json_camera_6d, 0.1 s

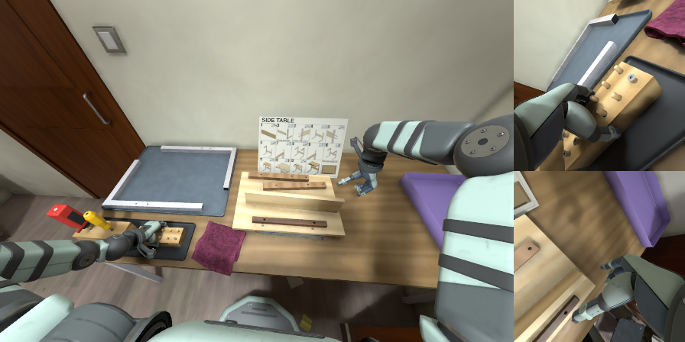R 336 66 620, -49 61 62, 86 44 25, 60, tips 13 -10 103, 13 89 104, 5 37 62, -9 34 56. L -384 261 689, 3 65 76, -8 76 -65, 53, tips 14 -5 105, 18 -71 105, 3 -71 105, -10 -71 102. Base. Head 6 48. Camera 717, -1 -66 -75
{"right": {"position": [0.336, 0.066, 0.620], "rotation": [0.114, -0.659, 0.744, 0.863, 0.436, 0.254], "gripper": 0.060, "thumb": [0.013, -0.010, 0.103], "index": [0.013, 0.089, 0.104], "middle": [0.005, 0.037, 0.062], "ring": [-0.009, 0.034, 0.056]}, "left": {"position": [-0.384, 0.261, 0.689], "rotation": [0.996, 0.046, -0.074, -0.083, 0.759, -0.646], "gripper": 0.053, "thumb": [0.014, -0.005, 0.105], "index": [0.018, -0.071, 0.105], "middle": [0.003, -0.071, 0.105], "ring": [-0.010, -0.071, 0.102]}, "base": [0.000, 0.000, 0.000], "head": [0.097, 0.835]}

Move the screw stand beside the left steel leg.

{"right": {"position": [0.337, 0.066, 0.619], "rotation": [0.114, -0.659, 0.743, 0.863, 0.436, 0.255], "gripper": 0.060, "thumb": [0.013, -0.011, 0.103], "index": [0.013, 0.088, 0.104], "middle": [0.005, 0.037, 0.062], "ring": [-0.009, 0.034, 0.056]}, "left": {"position": [-0.383, 0.260, 0.689], "rotation": [0.996, 0.047, -0.074, -0.084, 0.759, -0.645], "gripper": 0.038, "thumb": [0.018, -0.058, 0.084], "index": [0.017, -0.039, 0.096], "middle": [0.004, -0.052, 0.101], "ring": [-0.010, -0.062, 0.101]}, "base": [0.000, 0.000, 0.000], "head": [0.097, 0.835]}
